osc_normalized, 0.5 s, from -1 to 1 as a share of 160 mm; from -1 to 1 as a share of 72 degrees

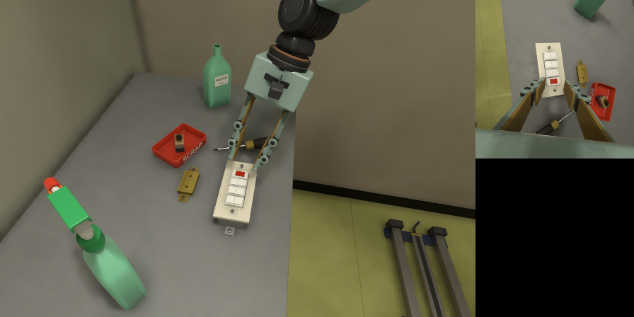R 935 -330 120, 24 26 -93, 95 -26 17, 52. Base. Camera 904 151 631, 7 -67 -74, -98 -17 5

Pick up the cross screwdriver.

[-0.067, -0.331, -0.004, 0.235, -0.166, -0.175, 0.40, 0.000, 0.000, 0.000]
